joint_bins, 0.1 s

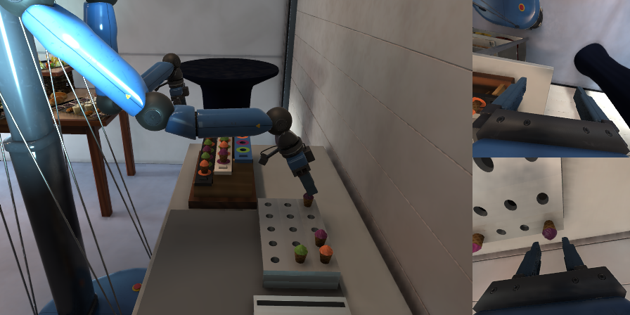R joints -8 36 54 -4 -62 9, 742 -141 132, 48 0 -88, 0 100 0, 43. L joints 53 -9 124 7 -109 -51, 283 442 148, 15 1 -99, 0 100 1, 94. Torso joints 831. Base. Camera 531 -1005 638, 0 90 -44, 100 1 1

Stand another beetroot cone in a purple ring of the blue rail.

128 129 122 128 133 128 116 128 128 128 128 128 128 255 128 128 128 128
